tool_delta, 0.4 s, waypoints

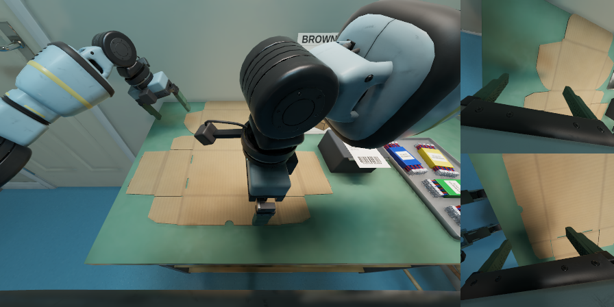R 49 282 147, 0 100 3, 0 -3 100, 110. L -198 317 455, 34 93 17, 94 -33 -6, 110. Base. Head 0 50. Camera 388, 0 76 65, 100 0 0

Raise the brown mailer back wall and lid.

R500500500 L550560492537519503500 B500500500
